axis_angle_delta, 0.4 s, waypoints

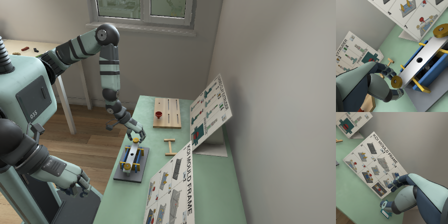R 405 -299 329, 1 0 -100, 100 -1 1, 34, tips 12 16 104, 20 63 105, 5 63 105, -8 34 55. L 450 133 84, -1 0 -100, -100 1 1, 34, tips 12 -17 104, 20 -63 105, 5 -63 106, -8 -34 55. Base. Camera 637 -561 792, -5 80 -60, 99 10 6

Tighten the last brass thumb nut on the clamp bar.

right position: 0.0 0.0 0.0; gripper: 3.5; thumb: -0.1 0.0 0.0; index: 0.0 0.0 0.0; middle: 0.0 0.0 0.0; ring: 0.0 0.0 0.0
left position: 0.2 -0.1 0.1; rotation: 0.01 -0.01 1.00 43.1; gripper: 3.4; thumb: 0.0 0.0 0.0; index: 0.0 0.0 0.0; ring: 0.0 0.0 0.0
base: 0.0 0.0 0.0
